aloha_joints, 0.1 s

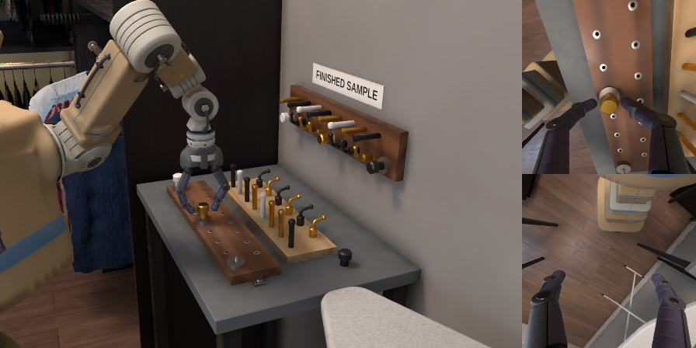R joints 162 5 -118 89 -77 68 75, 324 -123 1105, 0 0 -100, 0 100 0, 126, tips 0 -74 146, 0 74 147. L joints 143 -3 92 139 50 31 -4, 174 482 919, 0 0 -100, 62 79 0, 35, tips 0 26 146, 0 -26 147. Torso joints 380. Base. Camera 919 -323 1423, -55 75 -36, 81 59 1
[2.490, -0.050, 1.608, 2.422, 0.873, 0.533, -0.073, 0.28, 0.000, 0.026, 0.146, 0.000, -0.026, 0.147, 2.821, 0.080, -2.052, 1.547, -1.337, 1.184, 1.304, 1.00, 0.000, -0.074, 0.146, 0.000, 0.074, 0.147, 0.380, 0.000, 0.000, 0.000]

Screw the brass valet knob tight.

[2.488, -0.056, 1.618, 2.422, 0.864, 0.526, 0.385, 0.28, 0.000, 0.026, 0.146, 0.000, -0.026, 0.147, 2.815, 0.084, -2.046, 1.553, -1.335, 1.177, 1.311, 1.00, 0.000, -0.074, 0.146, 0.000, 0.074, 0.147, 0.382, 0.000, 0.000, 0.000]
